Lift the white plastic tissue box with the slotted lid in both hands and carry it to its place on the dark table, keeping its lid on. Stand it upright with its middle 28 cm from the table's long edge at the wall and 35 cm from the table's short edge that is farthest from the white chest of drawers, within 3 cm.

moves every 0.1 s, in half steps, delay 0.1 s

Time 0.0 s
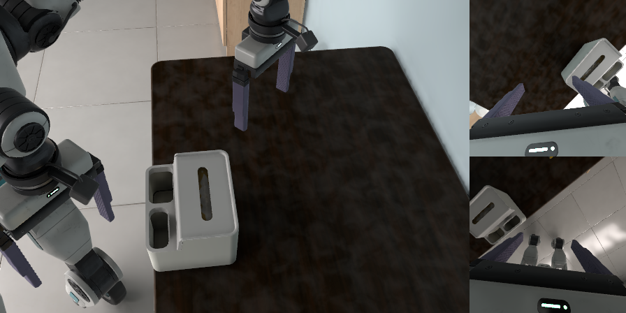C551 R440664338500600500438500422128e388606284 L514671420500600500438500421128e465598477

hold
R504498502500498498500 L496498500
R508496505501496492497 L492496499498498500500
R513492507503492486500 L488492497
R517488510504490482500 L484488497496498500496
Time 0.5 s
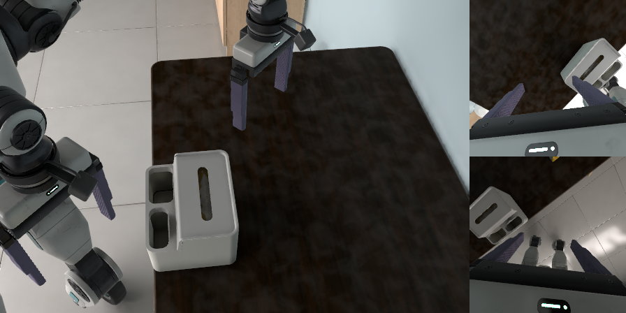C551 R441663339506600501441504419125e388606283 L513670420500600499439499421128e464599478

R523484514506486476500 L478486494496498500500
R528482519506484472495 L474484494496496498493
R531480517507484470500 L470480493494496497500
R530480519507482470497 L466478493492496499497
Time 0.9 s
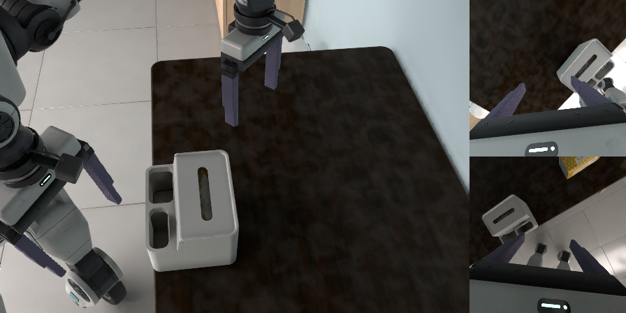C551 R447660342525596507453519414120e384607279 L507667419502600495441497419121e461602482

R528480519507482470500 L462476493492494499500
R528480519507484468500 L459472490492494499497
R528478519507484468500 L457470490492494499500
R528476519507482470495 L457472492492494499497
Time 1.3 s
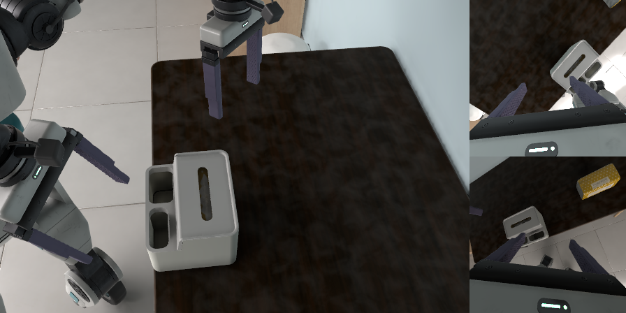C551 R454654347548586518473534410112e380610275 L497660416504599488445492417112e458608488

R528478519507482470500 L459472492492494499500
R528478519507484470497 L459472490492494499497e493522511
R528476521507484470500 L457472490494496499500e489506511
R526476520507482470500 L457472492494496499496e479488514
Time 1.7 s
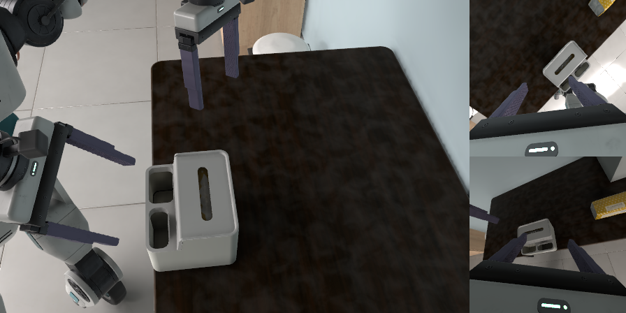C551 R461649351563572529494542409109e377615272 L488653414506598482448488415105e456614491

R526476520507482468500 L457472492492494499500e475486516
R527474518507484468495 L457472492490494499497e477494514
R524474520507484470500 L457472490490494499500
R524476520507482470497 L459472490492494499500
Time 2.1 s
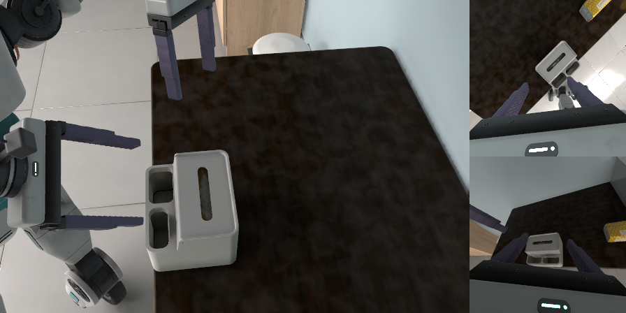C551 R466644355572557540514545412104e375622269 L479648413509597476452483414102e451612494

R525476518507482468500 L460472493494494499500
R525474518507484468500 L462474493492496499496
R522474520507484470500 L466478493492496499500
R522474520507484470496 L472482494494496499500
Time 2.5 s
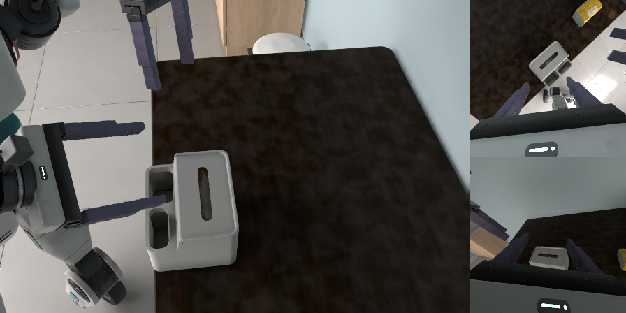C551 R472637360577534554538542418097e373631268 L470641411511595471456479413098e447610496

R521476516506484472500 L478484494496498500500
R517480514506486476500 L482486494496498500500
R513486511504490480500 L486490497
R507490509503494486500 L488492497498498500497
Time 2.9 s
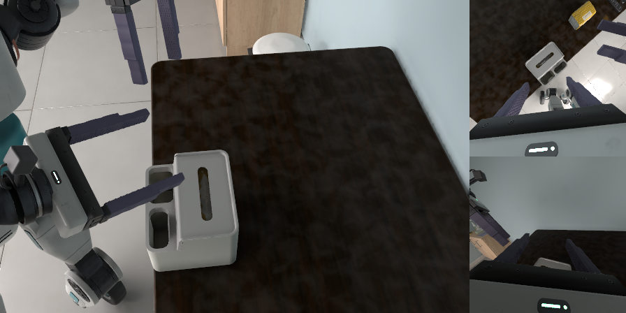C551 R475634363576520562552538423097e373636268 L467639410512594469457477413098e445609497

R504494504 L492496497498498500497
R502496502500498498500 L496498500
hold
L502500500500500500497
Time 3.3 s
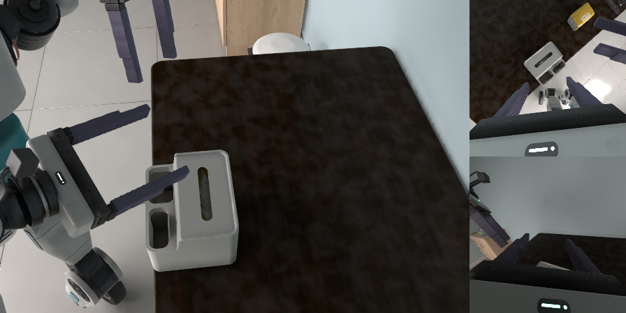C551 R476633364576517563555537425097e373636268 L465638410513594468458476413095e445609497

L500500500
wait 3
R500504500 L500502500
R500512500e500508500 L500510500e500510500
R500522500e500520500 L500522500e500522500
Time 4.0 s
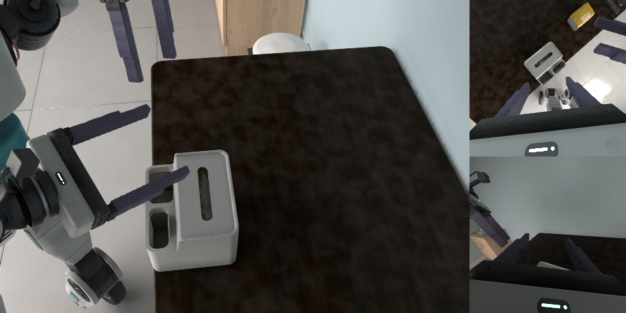C551 R476633364576517563554537425097e373637268 L465639410513594468458476413095e445610497

R500532500e500532500 L502534500e500532500
R500540500e500540500 L502542500e502540500
R500546500e498544500 L500546500e502546500
R500546500e500542500 L500544500e500544500
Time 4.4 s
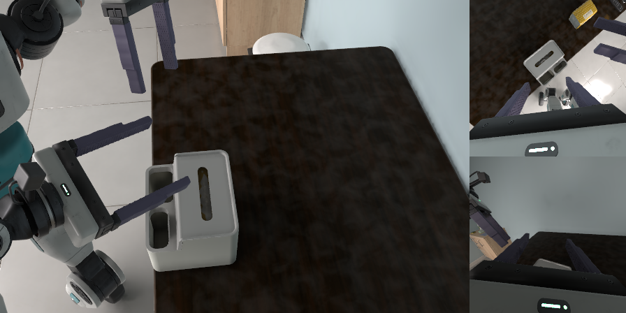C551 R476642364576518563554537425097e373645268 L466647410513594468458476413095e445618497

R500544500e500542500 L500544500e500544500
R500540500e500542500 L500540502e500542500
R500540500e500540500 L500540502e500540500
R500538500e500538500 L500538500e500536500
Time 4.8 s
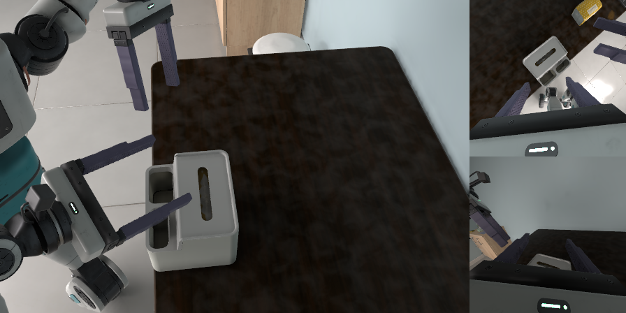C551 R476651364576517563554537425097e373655268 L466656410513594468458476413095e445628497

R500536500e500536500 L500536500e500534498
R500538500e500538500 L500538500e500538500
R500538500e500538500 L500538500e500538500
R500536500e500536500 L500534500e500536498
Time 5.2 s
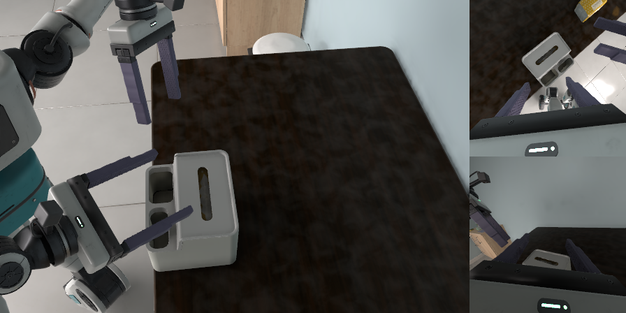C551 R476660364576518563554537425097e373663268 L466665410513594468458476413095e445636497

R500538500e500540500 L500540500e500540500
R500538500e500538500 L500540500e500540500
R500540500e500538500 L500540500e500540500
R500540500e500538500 L500538500e500538500
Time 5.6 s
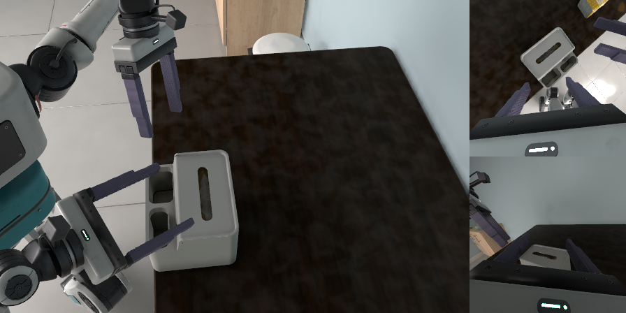C551 R476668364576517563554537425097e373672268 L466674410513594468458476413095e445645497

R500538500e500538500 L500538500e500538500
R500538500e500538500 L500538500e500538500
R500538500e500540500 L500538500e500538500
R500536500e500538500 L500536500e500536500
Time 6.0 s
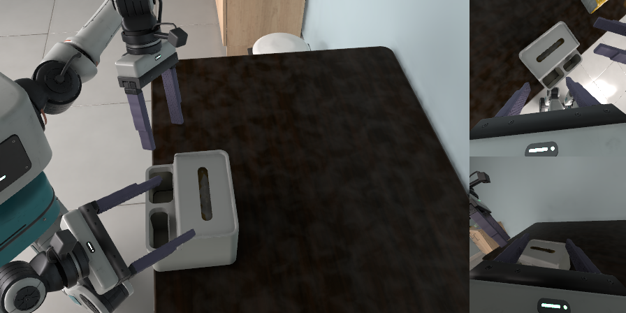C551 R475677364576517563554537425097e373681268 L466683410513594468458476413095e445654497

R500530500e500530500 L500530500e500532498
R500518500e502522500 L500520500e498522498
R500508500e502508500
hold
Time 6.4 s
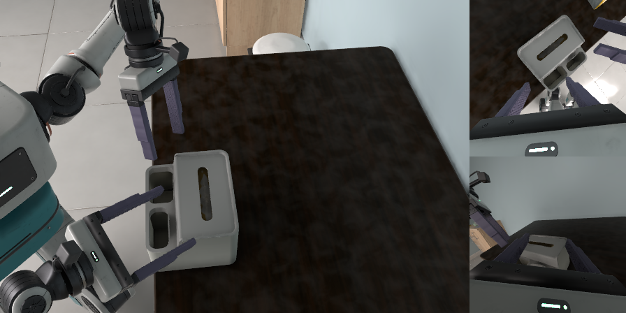C551 R476683364576518563554537425097e373685268 L466688410513594468458476413095e445659497

hold
hold
hold
R502514502 L502516500
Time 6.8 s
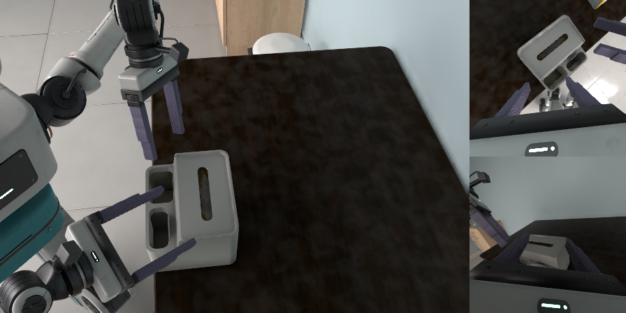C551 R475683364576518563554537425097e373685268 L466688410513594468458476413095e445659497

R506530505 L504532498
R507546509 L508546495
R507554513 L509554493500502500500
R504544518 L509544487500504500500
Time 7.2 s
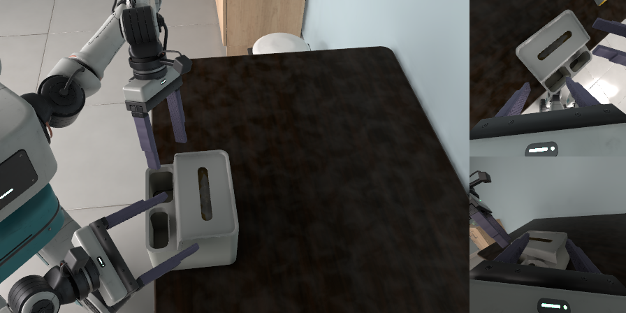C551 R477692366576518563554537425097e374693270 L467697409512594468457476413095e444663498

R502528522500496500500 L508526481500504500500
R500514526500494500500 L504512476500506500500
R498506526500494500500 L504504474500506500500
R498502524500494500500 L504500476500504500500e553528468
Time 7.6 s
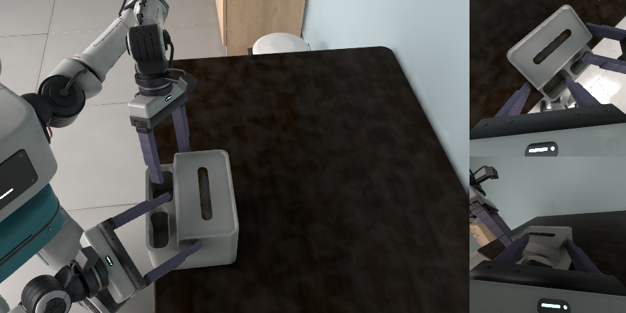C551 R477696370574518565556536426098e376695272 L468701404511594469454477414096e452666494

R496502528502494500497 L504500476498504500500e542530474
R491502529 L502500478e523520486
R489500531506490503500 Le511512493
L502498480
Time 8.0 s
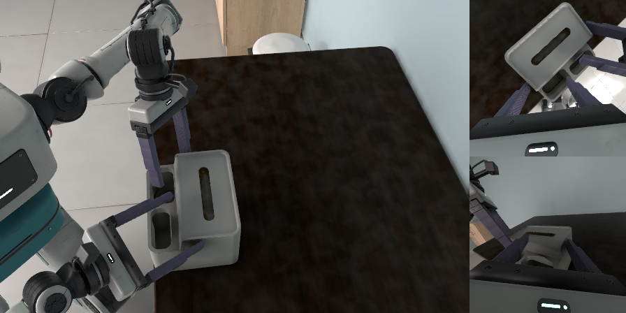C551 R478696370575518563555534424099e377696273 L469701404511595471454479413097e457669491

hold
R487500531
hold
hold
R489486531 L504484482e502500498
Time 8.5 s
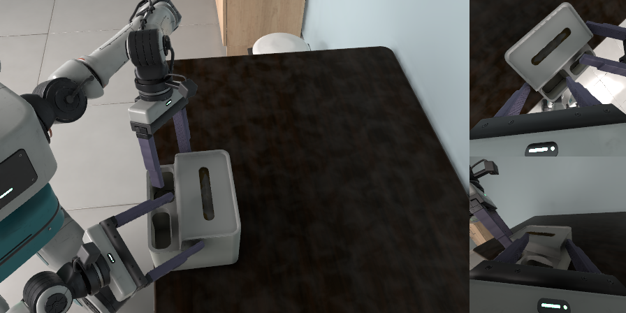C551 R478696370575519563555534424097e377696273 L469701404511595472455479413097e456667491

R493468534 L508466483e492474501
R501442538 L515444489490508499500e480458504
R508430545 L524430496e482462502
R525434558506492501500 L541434508490510497500e494486499
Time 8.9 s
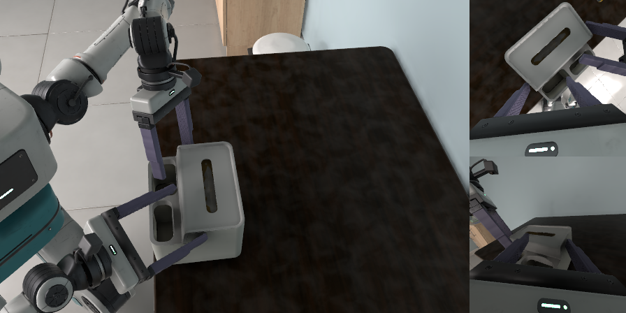C551 R481687371575519563555535424098e381688274 L472691405510595471454479414098e452657492

R540444568506496499500 L559446517492512497500e506506499
R552464575506496499500 L574466527490514497500e514526497
R555480579508496499500 L582482531490514497500e520540498
R559490581508496499500 L583492533490514499500
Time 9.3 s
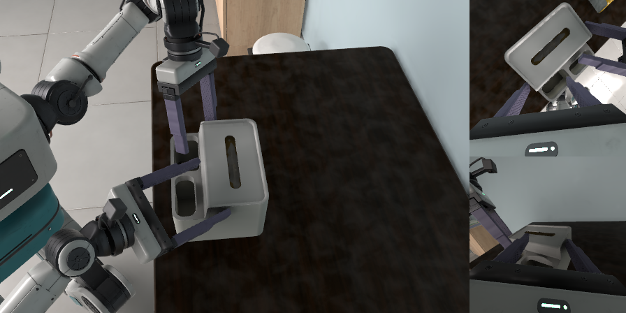C551 R497680381579520558550535421098e394685285 L489684415509595471450479416098e453659492

R561492582506496499500 L583496533492514499500
R559494581506496499500 L582500531492516497500
R557498581508496499500 L578502531492516497500
R550506577508496499500 L570510526492514497500
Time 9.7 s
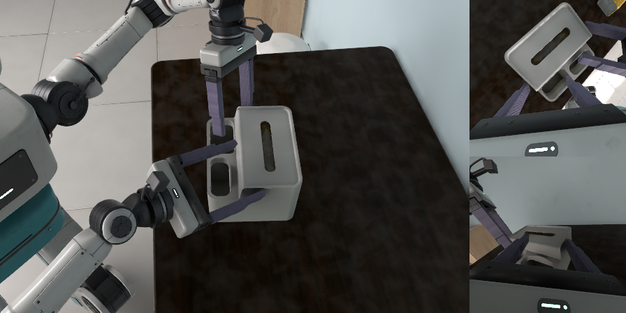C551 R511680390582520554546535418098e405684301 L504685425506595470445478419097e455659491

R538514570 L559518519
R521518558 L538522505
R506516547506490497500 L518520496
R495508540 L507510489
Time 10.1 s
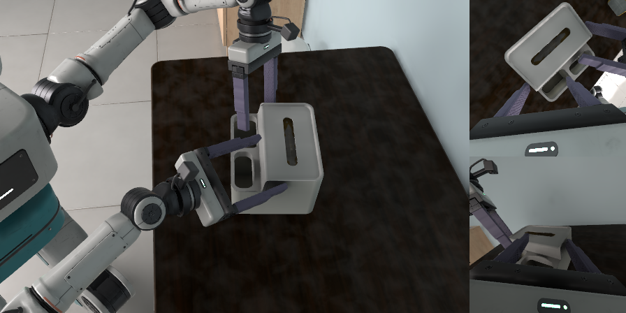C551 R519685395583519552544535417097e408685311 L514690430506595470444478420097e457661490

R489498537 L501502484492510497500
hold
hold
R485508537 L497510484
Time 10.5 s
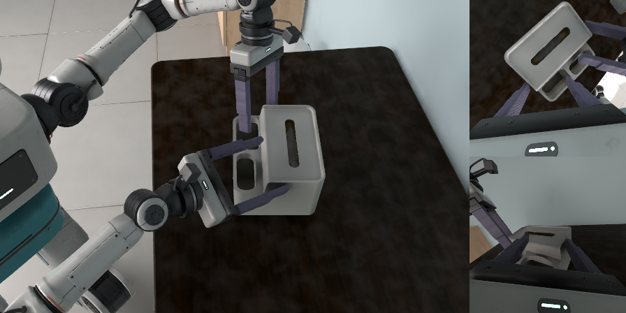C551 R520686396583519552544534417098e408686311 L514691430506595470443479420097e457661490

R485524537 L497526486
R487536537 L499538484
R487538535 L500542482e541628467
R487528533 L498534480e526590474
